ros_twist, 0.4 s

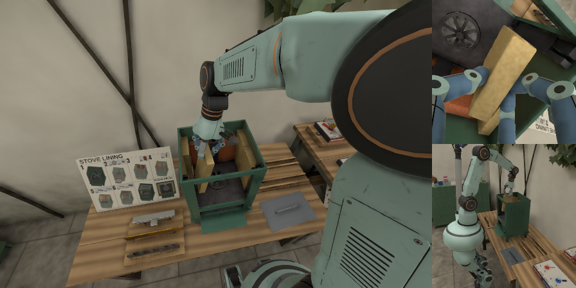R 389 173 434, -13 20 -97, -9 97 22, 17, tips 0 -26 147, 8 9 143, -7 9 143. Base. Head -10 49. Camera 49 196 875, 64 -12 -76, -18 -98 0

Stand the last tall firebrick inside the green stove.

twist: {linear: {x: 0.001, y: 0.001, z: -0.042}, angular: {x: 0.00, y: 0.00, z: 0.00}}
gripper: {position: 0.002}
thumb: {thumb_x: 0.000, thumb_y: 0.000, thumb_z: 0.000}
index: {index_x: 0.000, index_y: 0.000, index_z: 0.000}
middle: {middle_x: 0.000, middle_y: 0.000, middle_z: 0.000}
cmd_vel: {linear: {x: 0.000, y: 0.000}, angular: {z: 0.000}}
head: {pan: 0.00, tilt: 0.00}
